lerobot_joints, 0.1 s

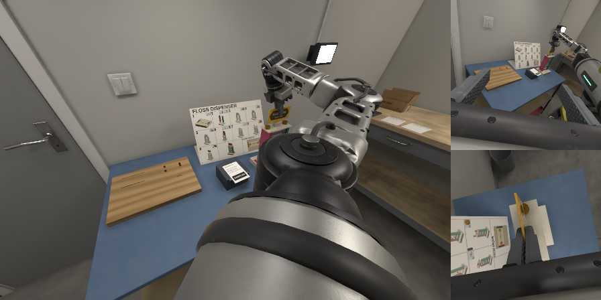R joints 89 113 -77 78 -117 102 89, 114 -752 298, -27 -32 -91, -77 64 0, 2. L joints 41 54 6 102 -45 89 -32, 375 247 496, 7 -98 -16, -99 -8 7, 110. Torso joints 471. Base. Head -66 37. Camera 76 -79 559, 33 -73 -60, -91 -41 0
{"right_j1.pos": 88.9, "right_j2.pos": 113.1, "right_j3.pos": -77.3, "right_j4.pos": 77.6, "right_j5.pos": -117.4, "right_j6.pos": 101.9, "right_j7.pos": 88.7, "right_grip.pos": 2, "left_j1.pos": 40.9, "left_j2.pos": 54.1, "left_j3.pos": 6.4, "left_j4.pos": 101.9, "left_j5.pos": -44.6, "left_j6.pos": 89.3, "left_j7.pos": -31.9, "left_grip.pos": 100, "t1.pos": 471.2, "forward.pos": 0.0, "left.pos": 0.0, "turn_left.pos": 0.0, "pan.pos": -65.9, "tilt.pos": 36.8}

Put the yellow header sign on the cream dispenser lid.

{"right_j1.pos": 88.9, "right_j2.pos": 113.3, "right_j3.pos": -78.4, "right_j4.pos": 77.8, "right_j5.pos": -117.1, "right_j6.pos": 101.1, "right_j7.pos": 89.2, "right_grip.pos": 3, "left_j1.pos": 40.9, "left_j2.pos": 54.1, "left_j3.pos": 6.4, "left_j4.pos": 101.9, "left_j5.pos": -44.6, "left_j6.pos": 89.3, "left_j7.pos": -31.9, "left_grip.pos": 100, "t1.pos": 471.2, "forward.pos": -0.2, "left.pos": 0.0, "turn_left.pos": 0.0, "pan.pos": -65.7, "tilt.pos": 36.8}
